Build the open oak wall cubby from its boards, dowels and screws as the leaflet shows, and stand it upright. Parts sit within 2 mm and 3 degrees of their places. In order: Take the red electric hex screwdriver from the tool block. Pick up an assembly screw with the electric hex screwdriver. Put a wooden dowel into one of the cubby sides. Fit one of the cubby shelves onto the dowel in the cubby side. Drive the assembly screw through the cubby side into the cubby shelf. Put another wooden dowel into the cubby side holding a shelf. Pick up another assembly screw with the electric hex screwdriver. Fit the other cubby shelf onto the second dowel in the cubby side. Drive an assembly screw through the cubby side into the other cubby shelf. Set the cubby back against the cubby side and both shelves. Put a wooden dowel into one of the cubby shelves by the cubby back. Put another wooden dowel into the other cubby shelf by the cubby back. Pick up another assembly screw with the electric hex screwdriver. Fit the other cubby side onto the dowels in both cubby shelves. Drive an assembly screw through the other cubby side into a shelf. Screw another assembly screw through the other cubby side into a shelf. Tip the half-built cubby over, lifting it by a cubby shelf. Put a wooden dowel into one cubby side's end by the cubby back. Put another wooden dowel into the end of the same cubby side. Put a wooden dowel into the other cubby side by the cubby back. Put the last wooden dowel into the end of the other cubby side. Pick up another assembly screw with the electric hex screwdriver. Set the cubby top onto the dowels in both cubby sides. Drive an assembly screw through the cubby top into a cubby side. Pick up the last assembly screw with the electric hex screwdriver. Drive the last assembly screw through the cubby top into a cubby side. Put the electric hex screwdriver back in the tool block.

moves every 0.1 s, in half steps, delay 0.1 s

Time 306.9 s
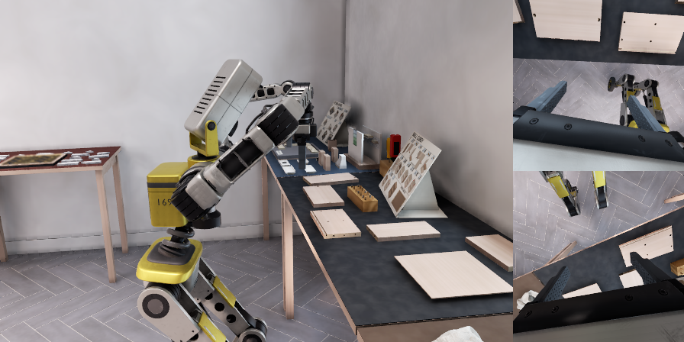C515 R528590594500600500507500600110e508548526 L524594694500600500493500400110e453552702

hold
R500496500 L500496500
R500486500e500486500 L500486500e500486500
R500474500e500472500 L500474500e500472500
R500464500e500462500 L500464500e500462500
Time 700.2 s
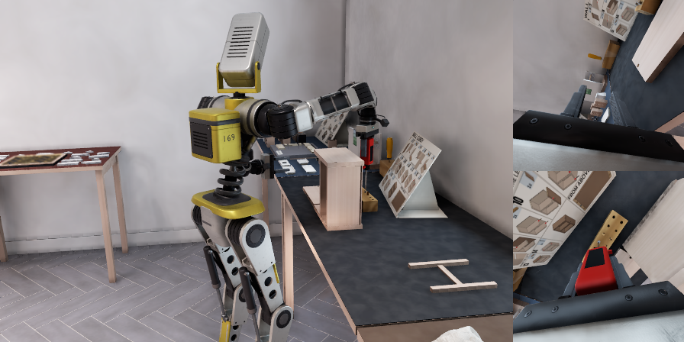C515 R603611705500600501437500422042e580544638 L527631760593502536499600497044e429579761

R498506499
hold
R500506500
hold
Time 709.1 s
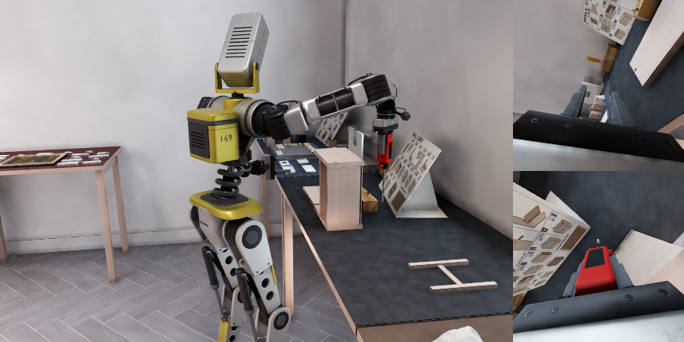C515 R609599660500600500434500425042e582535596 L528631756594502533499600497044e429579761

R497496495 B456502442
B455502440
L500500500 B458502445
B467502457
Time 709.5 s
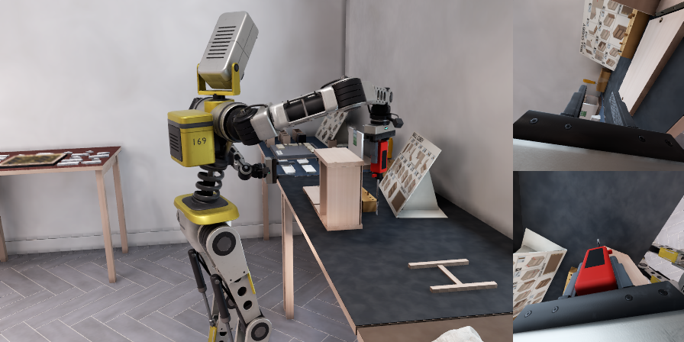C515 R594598623500600501422501437042e558535567 L532631733599502516498600498044e435579756

B480501473
R503498505
R503500505 L502504504
hold
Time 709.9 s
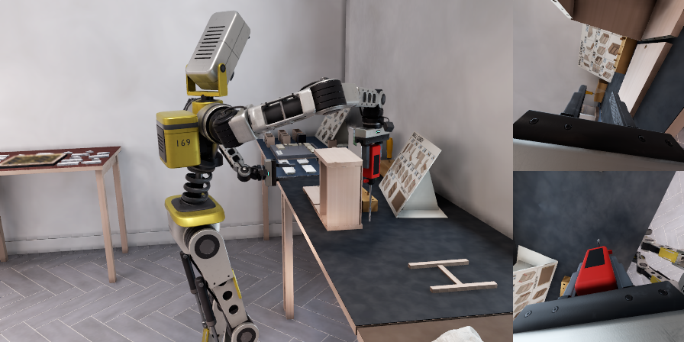C515 R586598611500600501418501443042e543535553 L531630724600502509498600498044e438579753

hold
R498496499
hold
hold
hold
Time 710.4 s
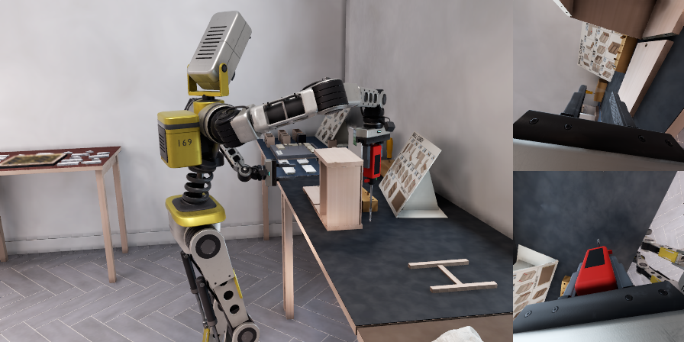C515 R587598612500600501418500443042e544535554 L532631725600502509498600498044e438579753

L503492484
L507484467
L513476448
L516468429501500498500
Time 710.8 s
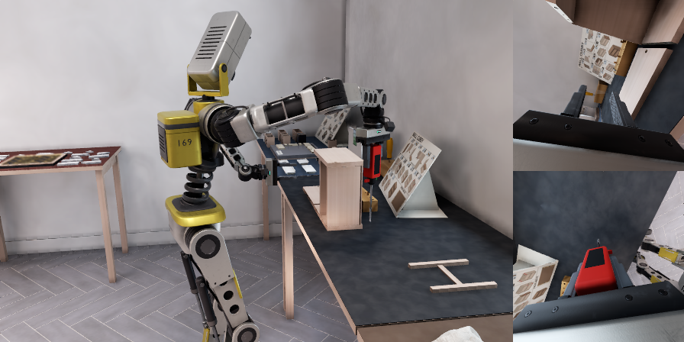C515 R587598612500600501418500443042e543535554 L533628720600502509498600498044e439579753

L516462417e543518490
L518458412e553520485
L515458410501500498500e557524480
L512460410
